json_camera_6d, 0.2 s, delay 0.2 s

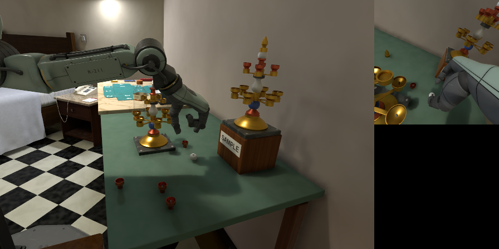R 1 13 671, -11 82 55, 96 -6 29, 25, tips 19 26 148, 19 87 150, 8 52 90, -13 48 79. Base. Camera 366, 5 -93 -37
{"arm": {"position": [0.001, 0.013, 0.671], "rotation": [-0.271, -0.562, 0.782, 0.956, -0.064, 0.286], "gripper": 0.025, "thumb": [0.019, 0.026, 0.148], "index": [0.019, 0.087, 0.150], "middle": [0.008, 0.052, 0.090], "ring": [-0.013, 0.048, 0.079]}, "base": [0.000, 0.000, 0.000]}

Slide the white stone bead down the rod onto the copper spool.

{"arm": {"position": [0.017, 0.072, 0.680], "rotation": [-0.235, -0.525, 0.818, 0.968, -0.048, 0.247], "gripper": 0.025, "thumb": [0.019, 0.026, 0.148], "index": [0.019, 0.087, 0.150], "middle": [0.008, 0.053, 0.089], "ring": [-0.013, 0.048, 0.079]}, "base": [0.000, 0.000, 0.000]}
